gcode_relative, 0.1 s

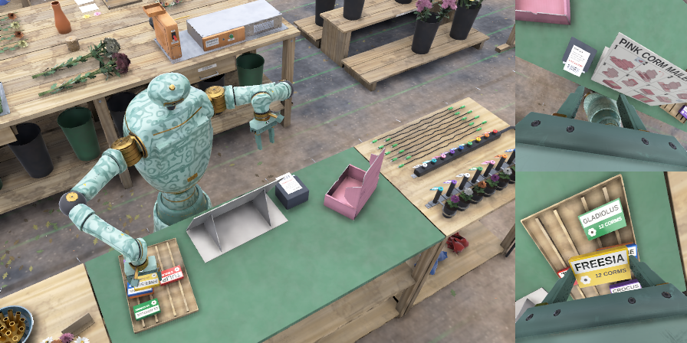R 464 -474 114, 0 0 -100, -51 -86 0, 94. L 424 215 342, 24 -9 -97, -3 -100 9, 60. Base. Camera 1375 -762 1632, -49 48 -73, 70 71 -1

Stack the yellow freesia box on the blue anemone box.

T1 G91 G1 X-10.1 Y-5.4 Z2.3 A0.2 B0.0 C-0.4 S90.7
